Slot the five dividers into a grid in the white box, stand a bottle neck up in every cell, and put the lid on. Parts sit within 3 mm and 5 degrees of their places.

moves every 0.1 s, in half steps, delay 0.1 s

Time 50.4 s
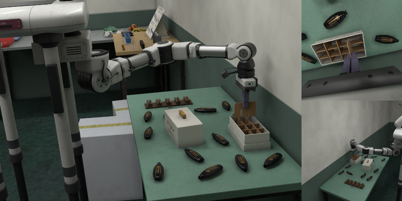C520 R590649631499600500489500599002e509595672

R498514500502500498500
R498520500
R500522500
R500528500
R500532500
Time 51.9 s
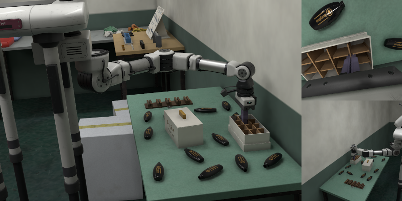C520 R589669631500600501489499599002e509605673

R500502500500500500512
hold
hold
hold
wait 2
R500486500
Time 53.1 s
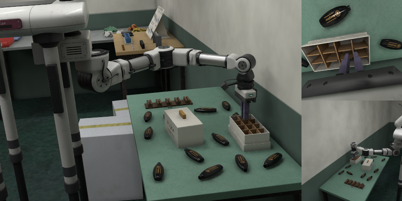C520 R589659629501600501478499598014e510601673

R499496433506408491500
R498502427504400488500
R498502427503398484500
R498502427501398484500
R500500425499398484500
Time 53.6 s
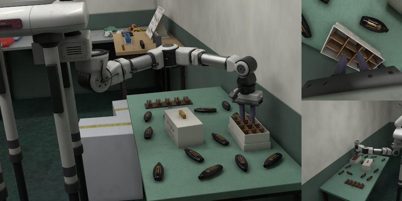C520 R589658612507599508414502552030e514598666

R500500427497398481500
R498500427497398479500
R498502427495398479500e526504450
R498502427494400477500e524510451
R500502427492400474500e522508449
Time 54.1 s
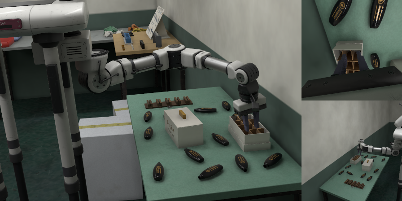C520 R589658594513598515408518466030e521596655

R498500427492400474500
R500500427490400472500
R498500427489402470500
R498502427487402469500
R498500427485402469500
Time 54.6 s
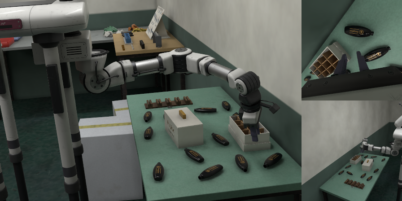C520 R588658575521595522472528408030e527598640

R498500427485404467500
R500504427483406465500
R500514427481406465500
R498526437483418467500
R497540453488438474500
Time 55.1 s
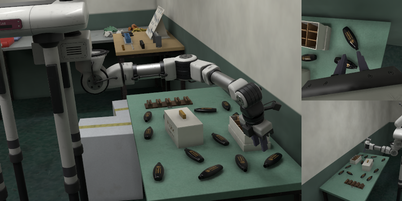C520 R588660557527592529556510417030e530601622

R499538471492462485500
R500522488495482493500
R501504496498496498500
R500500500
hold
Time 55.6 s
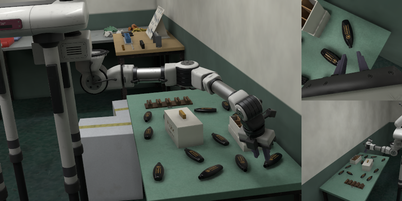C520 R587666551529591531574500433030e530605614

R502504502
R505518509
R509536518
R513550522
R515552521
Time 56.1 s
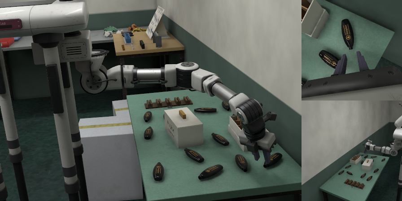C520 R589671554528591531574500432030e530607615

R514542516
R508532511500500500470
R505516505
hold
hold
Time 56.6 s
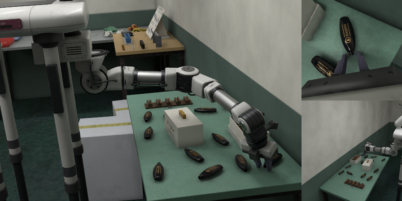C520 R591679557528591531574500432030e530612616

hold
hold
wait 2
R500496500
R500482500
R500466502500502500500
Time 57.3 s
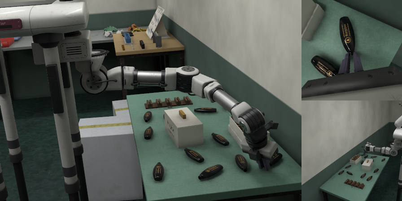C520 R591679557528591531574500432012e530611616

R497452508504514503500
R495446517509532508500
R491448529516558515500e498470548
R489454541521578518500e494468564
R486458546525590518500e491460569
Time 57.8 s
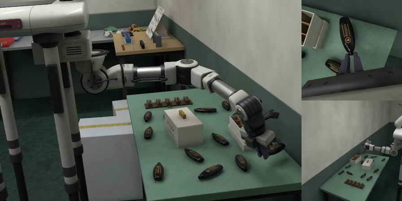C520 R590668560531590529557507418012e530605622

R486458548527592519500
R486458548532594517500
R486460548532594517500
R486460548534592516500
R486458548536592514500
